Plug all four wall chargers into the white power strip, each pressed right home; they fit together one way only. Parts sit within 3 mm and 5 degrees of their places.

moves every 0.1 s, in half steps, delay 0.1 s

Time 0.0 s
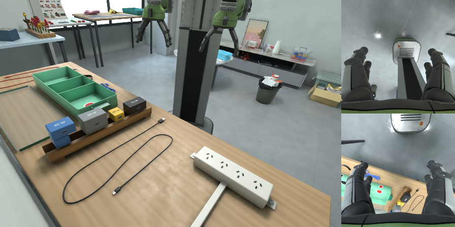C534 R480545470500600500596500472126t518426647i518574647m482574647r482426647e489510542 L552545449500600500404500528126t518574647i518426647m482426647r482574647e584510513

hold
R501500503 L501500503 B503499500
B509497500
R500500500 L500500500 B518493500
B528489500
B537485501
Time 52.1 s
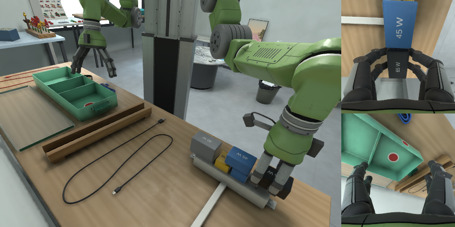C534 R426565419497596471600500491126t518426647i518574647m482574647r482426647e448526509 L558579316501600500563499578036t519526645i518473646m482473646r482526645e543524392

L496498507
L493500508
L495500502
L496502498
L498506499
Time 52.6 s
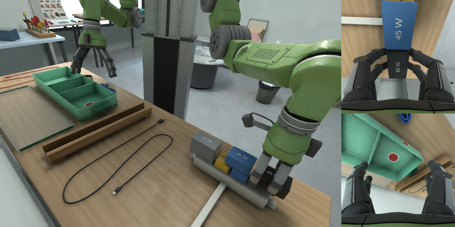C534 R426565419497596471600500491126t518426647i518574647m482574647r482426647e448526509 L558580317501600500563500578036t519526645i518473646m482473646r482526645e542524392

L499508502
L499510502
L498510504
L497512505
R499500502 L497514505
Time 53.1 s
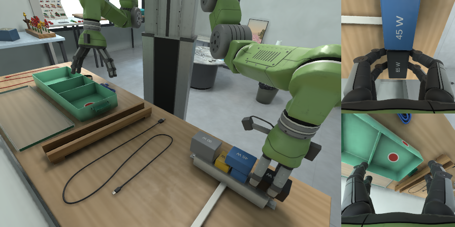C534 R426565419497596471600500491126t518426647i518574647m482574647r482426647e448526509 L558581316501600500563499578036t519526645i518473646m482473646r482526645e543524392

L496516507
L496518507500500500500
L495518509
L495520509
L494524511
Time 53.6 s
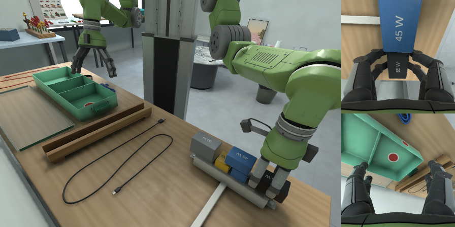C534 R426565419497596471600500491126t518426647i518574647m482574647r482426647e448526509 L558583317501600499563500578036t519526645i518473646m482473646r482526645e542525393

L494528511
L494532511
L493532512
L493532512
L491534516
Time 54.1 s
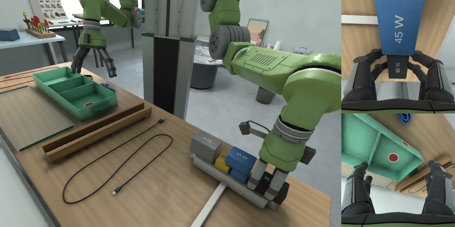C534 R426565419497596471600500491126t518426647i518574647m482574647r482426647e448526509 L558585317502600499563500578036t519526645i518473645m482473645r482526645e542525393

L493538517503500499500
L492542519
L492546519
L491550520
L491554520
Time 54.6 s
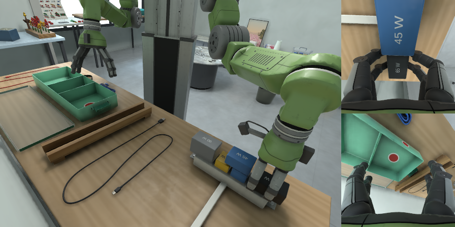C534 R426565420497596471600500491126t518426647i518574647m482574647r482426647e448526509 L558585317502600498563500578036t519526645i518473645m482473645r482526645e542525393

L500502496500500500500
hold
hold
hold
hold
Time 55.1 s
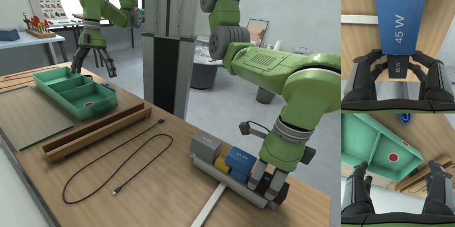C534 R426565419497596471600500491126t518426647i518574647m482574647r482426647e448527509 L558585316502600498563500578036t519526645i518473645m482473646r482526645e542525393

hold
L501506498t499477492i500534486m500534486r500467486
Lt500496499i500507499m500507499r500493499
Lt500501500i500500501m500499500r500500501
Lt500501500i500499500m500499500r500501500
L500504500t500501500i500498500m500498500
L500500500500500500500t500501500i500498500m500498500r500501500
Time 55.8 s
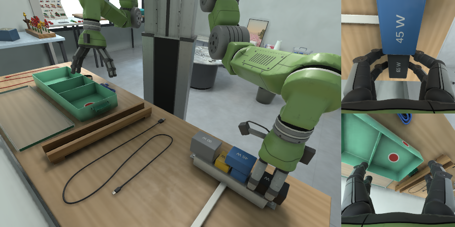C534 R426565419497596471600500491126t518426647i518574647m482574647r482426647e448526509 L558585316502600498563500578041t519529645i518472646m482472646r482529646e542525393

L500484500t500505500i500493500m500493500r500505500
L499464502t500506501m500494500r500506500
L499432502t499506501r500505500
L500408504t499502501i500498501
L500400504i500499501
